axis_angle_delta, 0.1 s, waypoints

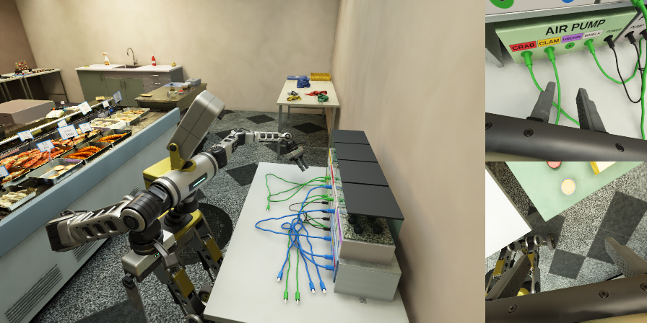R 350 -460 361, 0 0 -100, 0 -100 0, 110. L 349 670 138, 65 -13 -75, -19 -98 0, 32. Base. Camera 760 -750 911, -45 77 -45, 87 50 -2

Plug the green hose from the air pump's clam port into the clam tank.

right position: -0.1 0.0 0.1
left position: -2.4 -5.8 0.4; rotation: -0.04 0.00 -1.00 14.5
base: 0.0 0.0 0.0
